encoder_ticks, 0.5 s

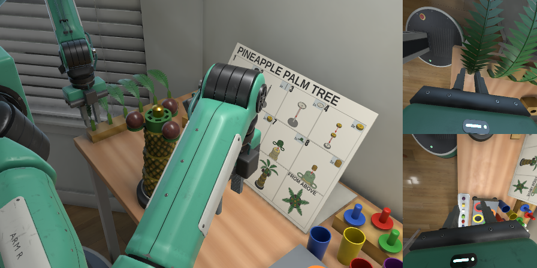R joints 113 102 -88 125 -79 113 -75, 328 -522 241, 0 0 -100, 98 18 0, 51. L joints 116 22 -126 135 89 -52 13, 353 68 64, 0 -7 -100, 100 -6 0, 22. Torso joints 566. Camera -1 -835 727, 52 60 -61, 76 -65 0
3339,3210,1051,3470,1149,3339,1194,51,3371,2296,618,3587,3066,1462,2197,22,566

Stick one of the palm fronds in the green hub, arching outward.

3339,3211,1050,3470,1149,3338,1194,51,3369,2296,618,3586,3066,1461,2196,0,566
